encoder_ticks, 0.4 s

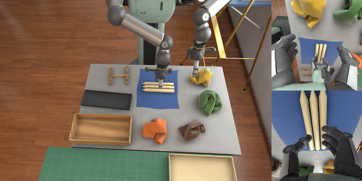R joints 109 -5 -114 76 -70 25 -9, 545 64 844, -1 0 -100, -100 2 1, 28, tips 0 -23 145, 23 22 147, 0 22 147, -23 22 147. L joints 140 36 -133 109 -69 33 -26, 508 244 966, 1 0 -100, 100 0 1, 111, tips 0 66 145, 23 -63 147, 0 -63 147, -23 -63 147. Torso joints 608. Base. Camera 1269 -16 1870, -54 -6 -84, -5 100 -4
3289,1996,755,2907,1248,2329,1949,28,0,-23,145,23,22,147,0,22,147,-23,22,147,3642,2459,535,3290,1267,2419,1755,111,0,66,145,23,-63,147,0,-63,147,-23,-63,147,608,0,0,2048

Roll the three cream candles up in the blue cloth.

3297,1998,746,2883,1244,2347,1922,28,0,-23,145,23,22,147,0,22,147,-23,23,147,3601,2422,540,3237,1283,2416,1751,95,0,55,146,23,-55,147,0,-55,147,-23,-55,147,608,0,0,2048
